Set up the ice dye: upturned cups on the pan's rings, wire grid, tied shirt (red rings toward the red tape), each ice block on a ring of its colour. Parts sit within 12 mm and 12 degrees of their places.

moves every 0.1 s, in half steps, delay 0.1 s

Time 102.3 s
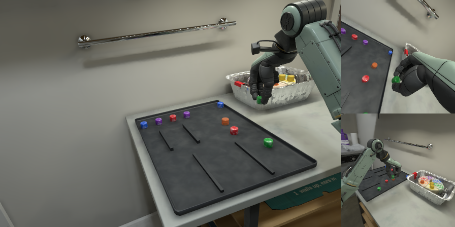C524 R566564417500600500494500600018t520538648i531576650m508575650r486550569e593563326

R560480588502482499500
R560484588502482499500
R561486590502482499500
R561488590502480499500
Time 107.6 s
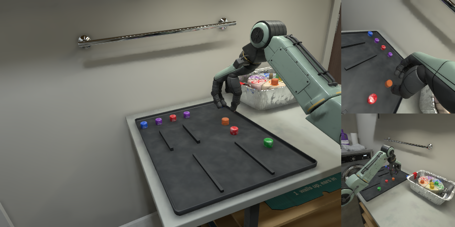C524 R541576428500600500446500584033t520530649i531582650m508582650r487548579e588560336

R494548500
R497544499
R499532498t500502500i500499500m500498500
R500522500t500505500i500496500m500495500
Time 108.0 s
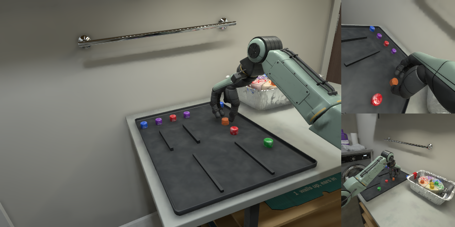C524 R540585428500600500446500584033t520530649i531582650m508582650r487548579e588561332

R500512500m500495500
R500506500t500504500i500496500m500494500
Rt500504500i500496500
Rt499500500i500499500m500499499
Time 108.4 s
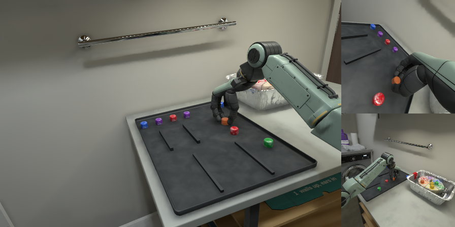C524 R540588429500600500446500584022t520536649i531578650m508576650r487548579e589562331

Rt500503499i499499500m500498499r500500499
Rt500506498i499498499m500497498r500500496
Rm500497499
R500496500i500497499r500500496
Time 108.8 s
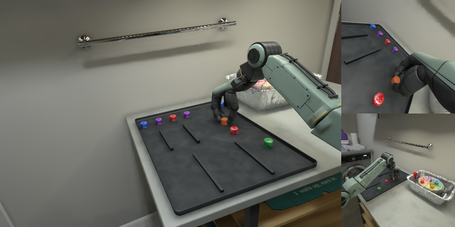C524 R540588429500600500446500584019t520538648i530577650m508574649r487549577e589562331

R502484499r500500497
R503468501r500500497
R511452507500498500500r500501497
R522440516500494500500r500501497
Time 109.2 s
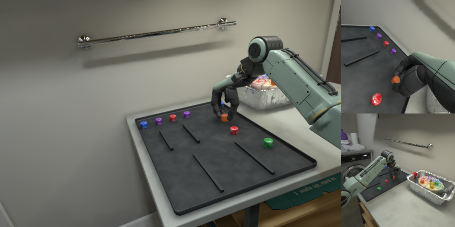C524 R540583429500600500446500584018t520538648i531577649m508574649r487549573e589561332

R541432531500492500500
R560434542498492501500r500501497
R571440551498492501500
R577448555500490500500
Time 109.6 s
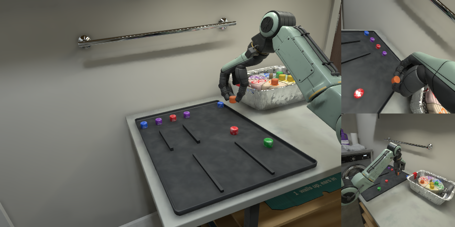C524 R550568436499600500441499581018t520538648i531577649m508574649r487550569e590557342

R579456556500490500500
R579462556499492498500
R580466558499492498500
R582468560500492500500
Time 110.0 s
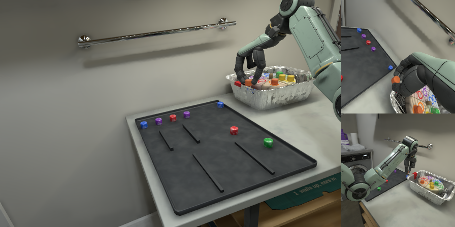C524 R568559449500600500435500576018t520538648i531577649m508574649r486550569e596550356

R584470559500492500500
R584476559502490499500
R584486559502490499500
R582500558502492499500
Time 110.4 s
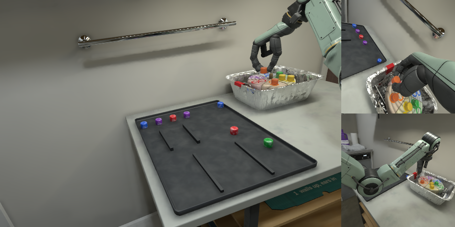C524 R589553464500600500429500570018t520538648i531577649m508574649r486550569e608537371

R560526544502494499500
R535548524500494500500
R514554510
R501546502
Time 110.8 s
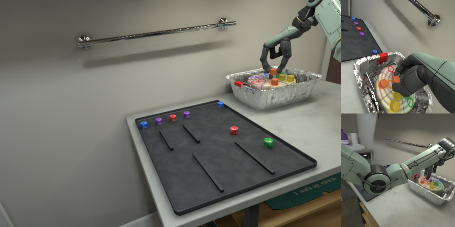C524 R599560470499600499426500567018t520538648i531577649m508574649r486550569e613533375

R497532499
R500518500t500502500r500501500
R500510500t500501500i500499500m500499500
Rt500499500i500501500m500501500r500499500
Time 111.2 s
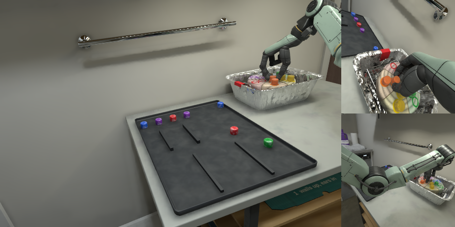C524 R599566471500600500426500567019t519537648i531576649m508574649r486551568e612535373

Rr500499500
hold
hold
hold
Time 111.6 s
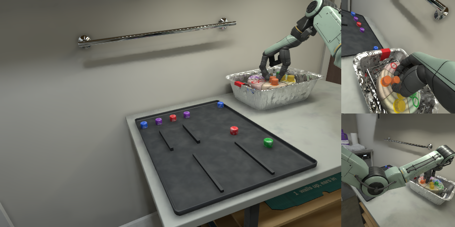C524 R598567471500600500426500567021t519536648i531578649m508575649r487550569e612535373

R499484498
R498466494t500501500
R491454478
R482454457t500498500i500502500m500504500r500499505
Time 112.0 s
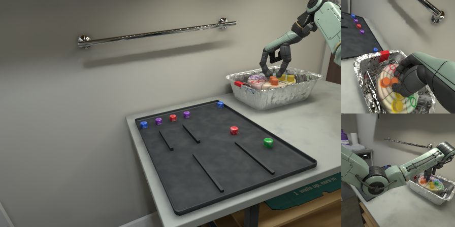C524 R598562469500600500426500567020t519537648i531578649m508575649r487550569e612535373

R470468432t500494500i500505500m500507500r500499507
R462486414t500494501i500504501m500506501r500499507
R458504404t500495501r500499506
R458514404
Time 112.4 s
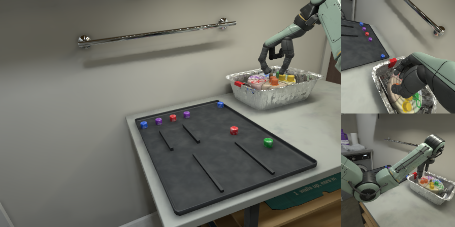C524 R591556454500600501426499568031t519532648i531582650m508581650r487549576e609543366

R457522405r500500503
R457526405
R459528406
R459528406
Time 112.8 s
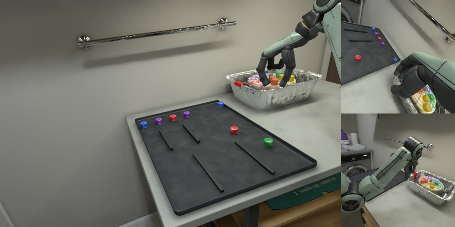C524 R582560432500600501426499568033t519530649i531582650m508582650r487548579e604554349

R459530406
R459530406
R459530406
R460528408
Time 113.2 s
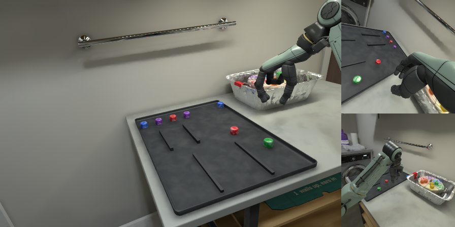C524 R573567412500600501426500568033t519530649i531582650m508582650r487549579e601563330

R463526413
R467524424
R474520439
R481514456
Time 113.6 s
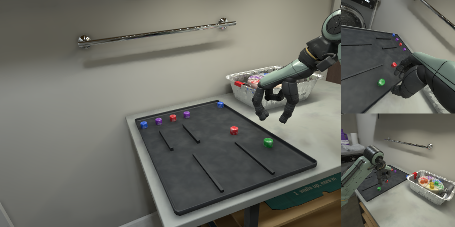C524 R565572393500600500426500568033t519530649i531582650m508582650r487549579e600567310

R491508478
R496502495
hold
hold
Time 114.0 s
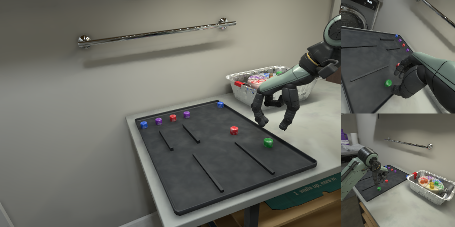C524 R563574389500600500426500567033t519530649i531582650m508582650r487549579e600567304

hold
R497514499
R493528498
R491540497
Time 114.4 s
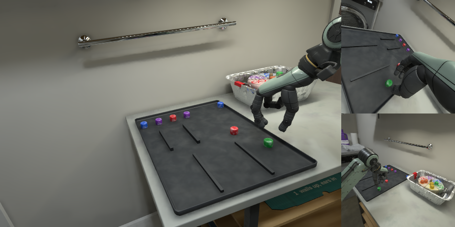C524 R563576389500600500426500567033t519530649i531582650m508582650r487549579e600567303

R492548496
R496542499
R498534501t500503500i500497500m500498500
R500522500t500506500i500493500m500495500
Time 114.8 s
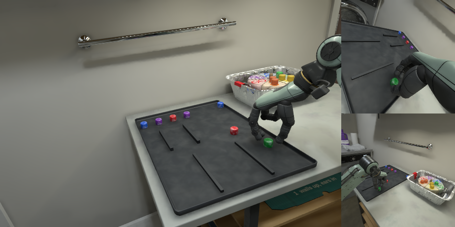C524 R561585389500600500426500567033t519530649i531582650m508582650r487549579e601567298

R500512500t500506500m500495500
R500504500t500505500i500495500m500494500
Rt500504499i499497499m500498499
Rt501507498i499496499m500497499r500500497
